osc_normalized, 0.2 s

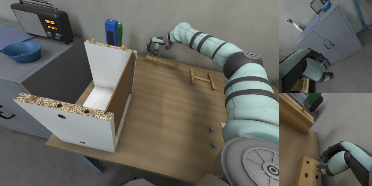R 700 -445 50, 23 8 -97, 91 33 24, 16, tips 13 25 104, 20 54 105, 6 53 105. L 372 657 67, -1 1 -100, -95 32 1, 16, tips 12 -25 105, 20 -54 105, 5 -54 105. Base. Head -30 35. Camera 207 -43 367, 53 -41 -74, -48 -87 13

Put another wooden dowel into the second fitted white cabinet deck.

[0.014, 0.011, -0.065, 0.000, 0.000, 0.000, 0.60, 0.000, 0.000, 0.000, 0.000, 0.000, 0.000, 0.000, 0.000, 0.000, 0.000, 0.000, 0.000, 0.000, 0.000, 0.000, 0.60, 0.000, 0.000, 0.000, 0.000, 0.000, 0.000, 0.000, 0.000, 0.000, 0.000, 0.000, 0.000, 0.000, 0.000]
